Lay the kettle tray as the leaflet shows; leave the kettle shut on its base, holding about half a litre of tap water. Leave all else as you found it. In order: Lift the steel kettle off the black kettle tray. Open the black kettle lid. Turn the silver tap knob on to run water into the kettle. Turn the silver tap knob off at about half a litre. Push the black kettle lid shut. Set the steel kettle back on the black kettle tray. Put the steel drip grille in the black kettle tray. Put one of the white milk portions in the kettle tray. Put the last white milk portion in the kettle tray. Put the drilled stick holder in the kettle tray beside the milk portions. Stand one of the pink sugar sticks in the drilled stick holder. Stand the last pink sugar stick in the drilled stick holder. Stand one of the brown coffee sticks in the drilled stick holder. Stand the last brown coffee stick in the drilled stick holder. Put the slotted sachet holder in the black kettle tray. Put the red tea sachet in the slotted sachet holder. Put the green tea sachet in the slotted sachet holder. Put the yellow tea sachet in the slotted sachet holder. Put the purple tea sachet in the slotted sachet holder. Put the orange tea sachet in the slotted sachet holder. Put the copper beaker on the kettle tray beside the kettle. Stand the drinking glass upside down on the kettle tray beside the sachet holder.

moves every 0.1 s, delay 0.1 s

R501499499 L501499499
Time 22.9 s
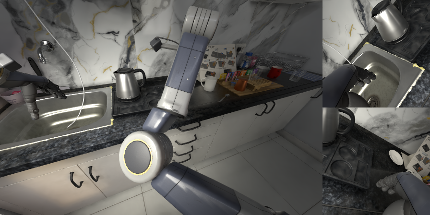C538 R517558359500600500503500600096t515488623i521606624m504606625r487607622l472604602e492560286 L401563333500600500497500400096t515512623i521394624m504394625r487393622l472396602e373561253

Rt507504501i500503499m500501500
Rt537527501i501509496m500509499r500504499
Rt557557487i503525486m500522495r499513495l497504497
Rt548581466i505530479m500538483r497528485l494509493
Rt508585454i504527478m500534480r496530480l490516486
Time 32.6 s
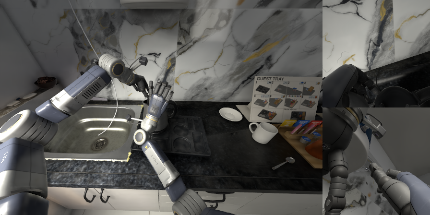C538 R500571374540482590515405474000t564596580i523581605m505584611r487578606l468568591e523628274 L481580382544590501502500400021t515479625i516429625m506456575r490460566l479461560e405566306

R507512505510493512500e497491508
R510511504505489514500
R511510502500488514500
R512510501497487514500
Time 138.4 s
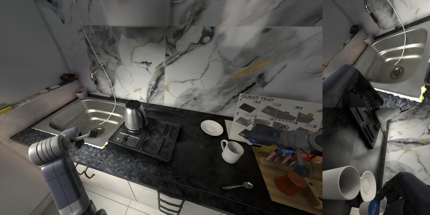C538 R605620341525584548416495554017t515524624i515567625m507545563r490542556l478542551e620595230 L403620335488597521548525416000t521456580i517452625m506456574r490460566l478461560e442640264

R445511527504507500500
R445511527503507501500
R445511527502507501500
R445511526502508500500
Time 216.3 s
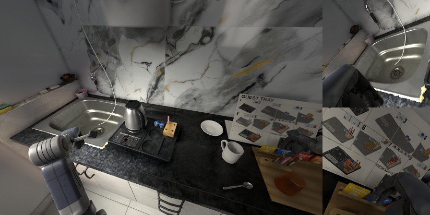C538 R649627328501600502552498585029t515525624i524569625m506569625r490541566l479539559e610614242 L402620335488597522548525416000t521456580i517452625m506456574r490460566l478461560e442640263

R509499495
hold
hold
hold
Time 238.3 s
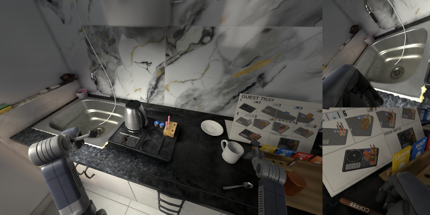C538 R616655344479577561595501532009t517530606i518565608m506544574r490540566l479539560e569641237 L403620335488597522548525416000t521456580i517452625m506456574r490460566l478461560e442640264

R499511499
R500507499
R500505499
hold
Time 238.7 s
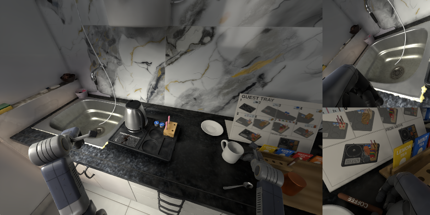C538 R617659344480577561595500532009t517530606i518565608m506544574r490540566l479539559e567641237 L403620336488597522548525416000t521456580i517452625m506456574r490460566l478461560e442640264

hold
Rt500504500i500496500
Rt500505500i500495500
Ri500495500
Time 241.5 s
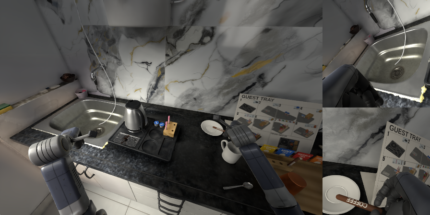C538 R587627359503594534571475565001t518534606i519556608m506544566r490542559l478540553e598624259 L403620335488597522548525416000t521456580i517452625m506456574r490460566l478461560e442640264

R468497516492489486500
R467497515492490486500
R467498515493490487500e495480536
R468498516493489487500
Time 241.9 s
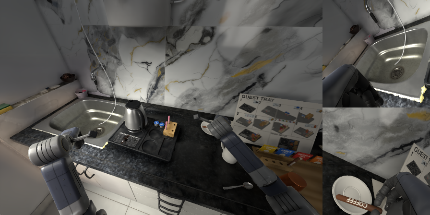C538 R574626366518595524554470579000t518534606i519556608m506544567r490542559l478540553e598616275 L403620335488597522548525416000t521456580i517452625m506456574r490460566l478461560e442640263

R468498515492489486500
R467498515492490486500
R467498515492490486500
R468499515492489487500e480480529
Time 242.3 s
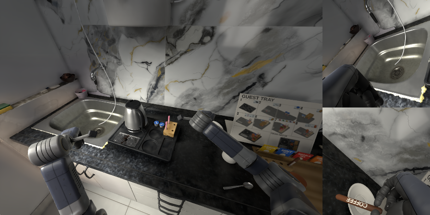C538 R560625372535592517534471589000t518534606i519556608m506544567r490542559l478540553e592608289 L403620335488597522548525416000t521456580i517452625m506456574r490460566l478461560e442640264

R468499515492489487500e478479527
R468498515492490486500
R468499514492490486500
R468499515493489487500
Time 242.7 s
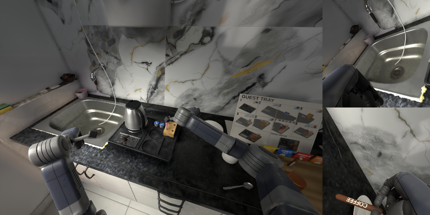C538 R547625379552585512514478597000t518534606i519556608m506544567r490542559l478540553e582600302 L403621335488597522548525416000t521456580i517452625m506456574r490460566l478461560e442640263

R468499515493489487500
R469499514492489487500
R469498514492489487500i500497499
R470499513493490487500
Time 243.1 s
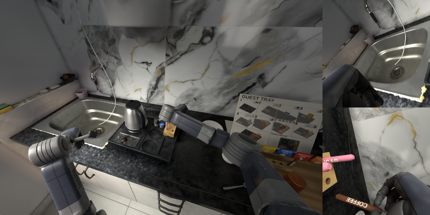C538 R533625386566574512495489599000t518534606i519556608m506544567r490542559l478540553e568593309 L403621335488597521548525416000t521456580i517452625m506456574r490460566l478461560e442640263

R474499511494491489500t501504498i500496498m500500499e468487509
R481499508496493492500t501505497m500501498r500501499l501501499e476489506
R491499504498496496500i501495497r500501498
Rt500503498i500497498m500501498
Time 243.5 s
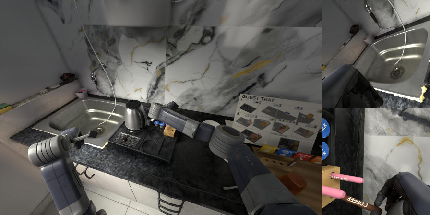C538 R524624391575564514482499598001t518534606i518556608m506544565r490542558l479541553e555588313 L403621335488597521548525416000t521456580i517452625m506456574r490460566l478461560e443640263

Rt500503499i501497498m500499500r499500500
Rm500499501l500499501
Rr500499501
Rm500500501
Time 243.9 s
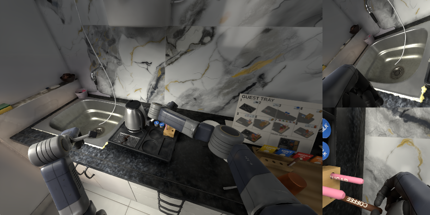C538 R523624391575564514482500598000t518534606i519556608m507544565r490542558l478541553e554587313 L403621335488597522548525416000t521456580i517452625m506456574r490460566l478461560e442640263

hold
R501500499
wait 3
R499500500496500497500
R498501501493500495500
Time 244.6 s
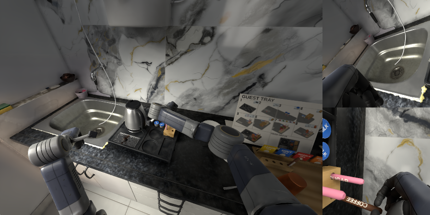C538 R523624391575564514482499598001t518534606i519556608m507544566r490541559l479540553e554588313 L403621335488597522548525416000t521456580i517452625m506456574r490460566l478461560e443640263

R498503500
R500505499
R501509499500500500500
R502513499
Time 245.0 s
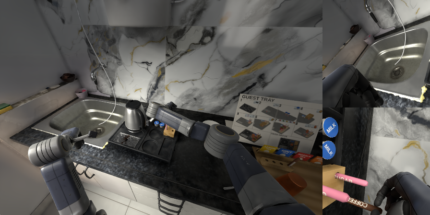C538 R523626391578562510482507598001t518534606i519556608m507544566r490541559l479540553e551587313 L403621335488597521548525416000t521456580i517452625m506456574r490460566l478461560e443640263

R501515498
R500514499
R500510499
R501506499
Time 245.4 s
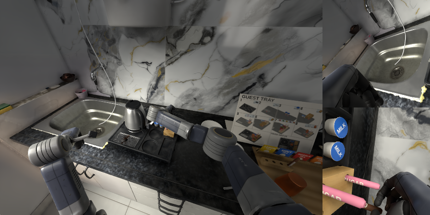C538 R523632392578562510482507598001t518534606i519556608m507544566r490541559l479540553e549590312 L403621335488597521548525416000t521456580i517452625m506456574r490460566l478461560e442640263

R502503499
hold
hold
hold
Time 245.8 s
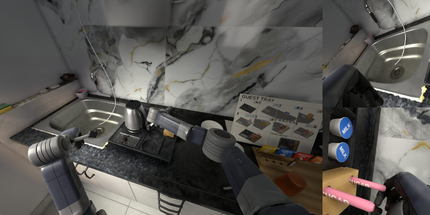C538 R523634392578561510482507598001t518534606i519556608m507544566r490541559l479540553e549591312 L403621335488597522548525416000t521456580i517452625m506456574r490460566l478461560e443640263

R500498499t500502499i500499499
Rt501500500i500499500
Rt500498500i500502500
R501498498t500497500i500503500
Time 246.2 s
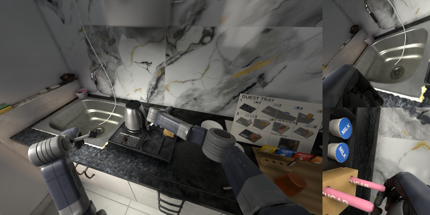C538 R523634392578562510482507598001t518534606i519556608m507544566r490541559l479540553e549591312 L403621335488597522548525416000t521456580i517452625m506456574r490460566l478461560e443640263

R501492498t499494500i499508500m500500501r500500501l500500501
R501486499t500497500m500500504r500498503l500500502
R501483499t500499500m500500506r500498503
R501484499m500500506r500498503l500500502
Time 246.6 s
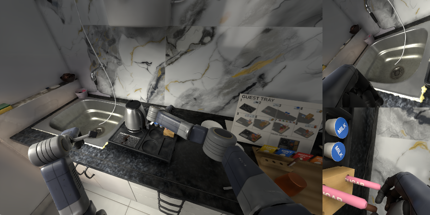C538 R523631392578562510482507598009t517529606i518563608m507544568r490541560l478540554e550589313 L403621335488597522548525416000t521456580i517452625m506456574r490460566l478461560e443640263

R501489499r500500502
Rr500500502l500500502
Rm500500501r500500502
Rr500500502l500500502
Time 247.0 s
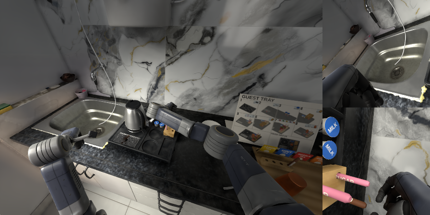C538 R523626392578562510482507598009t518530606i518564608m507544573r490539563l478540556e550588313 L403621335488597522548525416000t521456580i517452625m506456574r490460566l478461560e443640263

hold
Rr500501502l501499502
Rr500501501
hold
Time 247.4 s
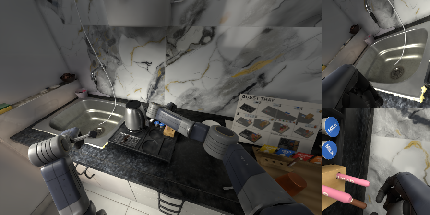C538 R523626392578562510482507598009t518530606i518564608m507544574r490540565l478540559e550588313 L403621335488597522548525416000t521456580i517452625m506456574r490460566l478461560e443640263

Rt500497504i499504505m499500504
Rt500486514i500517515m499505523
Rt501475518i501531516m498528544
Rt499466512i503534508m498552543
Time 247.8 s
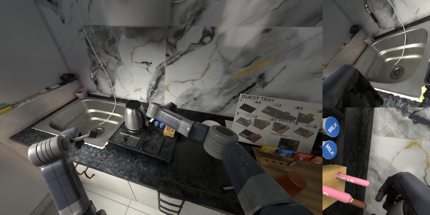C538 R523626392578562510482507598017t518525613i517571616m507543583r490540566l479539559e550588313 L403621335488597522548525416000t521456580i517452625m506456574r490460566l478461560e443640263

Rt499472502i505519501m500548524
Rt497485498i505509498m503533505
Rt498494498m502517500
hold
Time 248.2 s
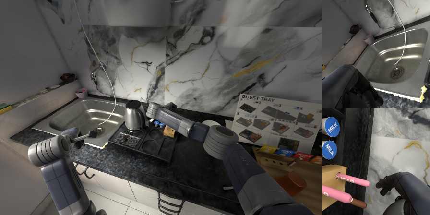C538 R523626392578562510482507598096t517490624i522603625m505597625r490540566l479539559e550588313 L403621335488597522548525416000t521456580i517452625m506456574r490460566l478461560e443640263

hold
hold
hold
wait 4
R513499493502504502500t500510502i500492502m500496500
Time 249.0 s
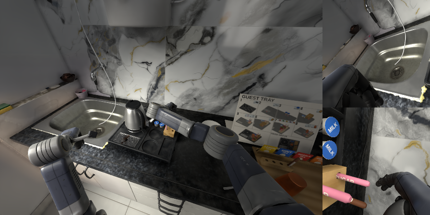C538 R523626392578562510482507598096t515488623i523606624m506606625r490540566l479539559e550588313 L403621335488597522548525416000t521456580i517452625m506456574r490460566l478461560e443640263

R526499486503508504500t500518502i500483502m500488500e526504498
R539499481505511507500i500485501m500488500e537506496
R546498478506513508500t500511500i500490500m500488500
R550499476506514508500t500510500i500490500m500488500
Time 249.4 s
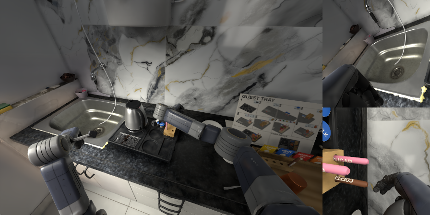C538 R535626385574567504494500600072t515505625i523589626m506594625r490540566l479539559e560589312 L403620335488597521548525416000t521456580i517452625m506456574r490460566l478461560e443640263

R550499476506515508500t500513500i500489500m500488500
R549499476506515508500t500512500i500490500m500488500e538510483
R548498476505515507500t500510500i500488500m500488500
R549499475505515507500t500508500i500494500m500488500
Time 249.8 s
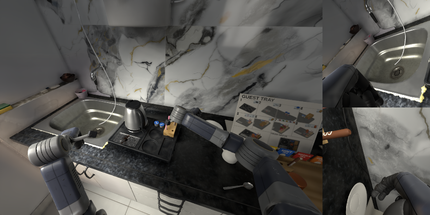C538 R556626375565576496516491598044t515518625i523577626m506579625r490540566l479539559e579595305 L403620335488597522548525416000t521456580i517452625m506456574r490460566l478461560e442640263

R549499476506515508500t500503500i500494500m500495500
R549499476506514508500t500500499m501500500e530511472
R549498476506514508500t500505499i500495499m500498499r500500499l500500499e528509471
R549499475506514508500t500502500i500499500m500497500r499500500l500500501e526510469
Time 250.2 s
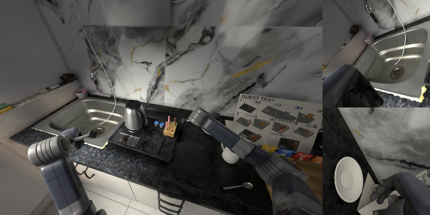C538 R577626365554584490539486591032t515523624i523569626m506572625r490540566l479539559e593601294 L403620335488597522548525416000t521456580i517452625m506456574r490460566l478461560e442640263

R548499475506515507500t500503500i500498500m500498500l500499500e522510469
R548499475506515507500t500499500i500501500m500499500r500500501l500500501e519510469
R548499476506514508500e517509468
R548499475506514508500
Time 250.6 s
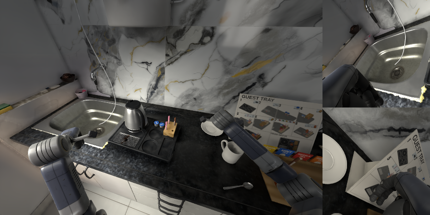C538 R598626354541591488560484579028t515526624i523568625m506569625r490540566l478539560e604605280 L403620335488597522548525416000t521456580i517452625m506456574r490460566l478461560e442640263

R549498475506514508500
R549499475506514508500
R548499475506515507500e508505473
R548499475506515507500e507502475
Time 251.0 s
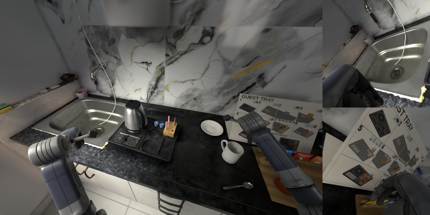C538 R619626344526596489577486563029t515525624i523568625m506569625r490540567l478539560e609609265 L403620335488597522548525416000t521456580i517452625m506456574r490460566l478461560e442640264

R548499475506514508500e505502477
R548499474506514508500e503503479
R548499474506514507500e503501482
R548499475506514507500e504499485
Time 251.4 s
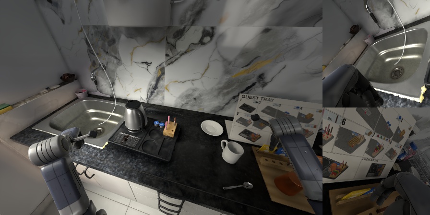C538 R640627333512599494590491543029t515525624i523568625m506569625r490540567l479539560e611611254 L403620335488597522548525416000t521456580i517452625m506456574r490460566l478461560e442640263

R547498476506514507500e504497489
R538498479505512506500e504496492
R527499484504508504500
R515499491502504502500
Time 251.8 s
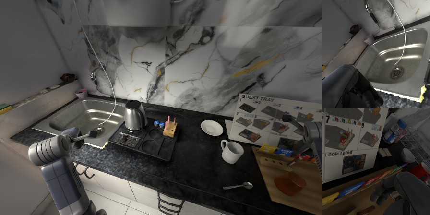C538 R658626324501600500597499525029t515525624i523568625m506569625r490540567l478539560e613610249 L402620335488597522548525416000t521456580i517452625m506456574r490460566l478461560e442640264

hold
hold
hold
hold
